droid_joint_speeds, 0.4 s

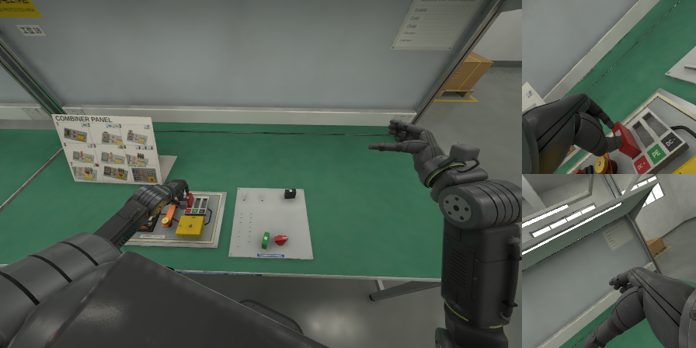R joints 22 24 -10 130 32 -60 85, 539 -108 1281, 42 87 -26, 91 -41 9, 81, tips 13 -10 103, 18 89 104, 3 90 105, -11 90 102, -24 88 86. L joints -32 40 18 116 22 -48 31, 383 441 945, 13 4 -99, -94 -31 -14, 7, tips 13 -24 104, 13 -51 105, 5 -36 62, -8 -34 56, -18 -33 50. Torso joints 883. Base. Camera 124 29 1548, 59 23 -77, 37 -93 0

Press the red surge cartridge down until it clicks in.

[0.00, 0.00, 0.00, 0.00, 0.00, 0.00, 0.00, 0.00, 0.000, 0.000, 0.000, 0.000, 0.000, 0.000, 0.000, 0.000, 0.000, 0.000, 0.000, 0.000, 0.000, 0.000, 0.000, 0.02, -0.02, -0.04, -0.06, -0.03, 0.05, -0.01, 1.00, 0.001, -0.026, -0.007, 0.004, 0.026, -0.008, 0.000, 0.000, -0.005, 0.000, 0.000, -0.005, -0.001, 0.000, -0.004, 0.000, 0.000, 0.000, 0.000]
